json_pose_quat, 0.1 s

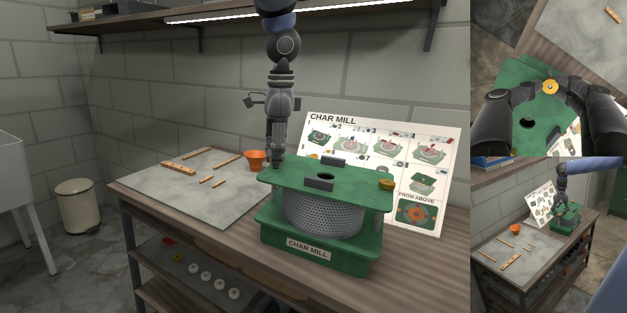R 837 -353 199, 1 0 -100, 73 69 1, 21, tips 0 -22 175, 15 21 177, -15 22 177. Base. Camera 351 -758 433, 61 71 -35, 76 -65 1
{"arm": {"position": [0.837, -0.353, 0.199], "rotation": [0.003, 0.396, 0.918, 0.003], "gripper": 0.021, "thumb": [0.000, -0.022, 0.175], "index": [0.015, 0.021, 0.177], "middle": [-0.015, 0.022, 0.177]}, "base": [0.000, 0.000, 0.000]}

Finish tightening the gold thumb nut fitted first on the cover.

{"arm": {"gripper": 0.004, "thumb": [0.000, 0.003, 0.164], "index": [0.015, 0.003, 0.170], "middle": [-0.015, 0.002, 0.169]}}
